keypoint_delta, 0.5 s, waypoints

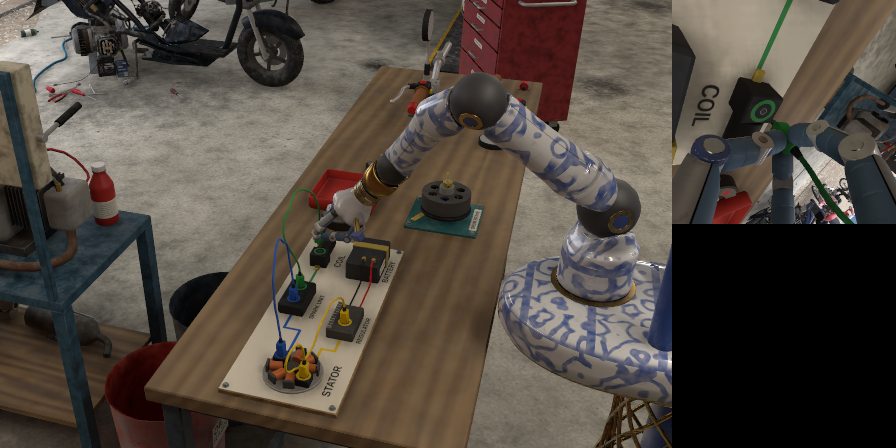R -26 925 1504, -59 78 21, -73 -63 26, 6, tips 0 -7 142, 12 6 145, -13 6 145. Base. Camera 1857, 0 51 86, 100 0 0

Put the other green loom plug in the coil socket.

R500504499503502499497496501t500505497i468491477m531490477 B500500500
